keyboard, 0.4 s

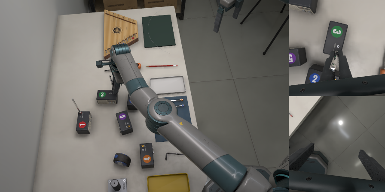R 363 914 946, 0 100 0, 77 0 64, 128. L -187 1056 659, -22 97 -8, -34 0 94, 9. Camera 1126, -4 86 51, 100 4 0

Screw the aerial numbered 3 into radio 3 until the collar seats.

L> f4 s4 e23 x9
